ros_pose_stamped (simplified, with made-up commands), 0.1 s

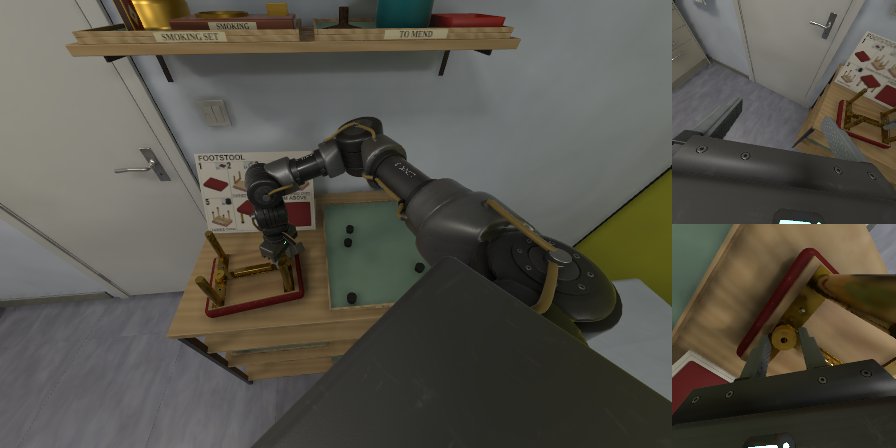R 524 -198 902, 1 -1 -100, -38 92 -1, 40. L 473 393 1266, 79 -17 -59, -27 -96 -9, 110. Base. Head -41 46. Camera 111 -52 1489, 52 -45 -72, -66 -76 0
right_pose: {position: {x: 0.5238, y: -0.1978, z: 0.9019}, orientation: {x: -0.194, y: 0.981, z: -0.004, w: 0.005}}
right_gripper: {position: 0.0399}
left_pose: {position: {x: 0.4728, y: 0.3935, z: 1.2659}, orientation: {x: 0.879, y: -0.142, z: 0.454, w: 0.022}}
left_gripper: {position: 0.1100}
base: {forward: 0.0000, left: 0.0000, turn_left: 0.000}
head: {pan: -0.715, tilt: 0.804}

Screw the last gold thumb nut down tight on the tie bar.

right_pose: {position: {x: 0.5239, y: -0.1977, z: 0.9018}, orientation: {x: -0.437, y: 0.899, z: -0.002, w: 0.005}}
left_pose: {position: {x: 0.4728, y: 0.3931, z: 1.2657}, orientation: {x: 0.880, y: -0.142, z: 0.454, w: 0.022}}
base: {forward: -0.0001, left: 0.0000, turn_left: 0.000}
head: {pan: -0.713, tilt: 0.804}
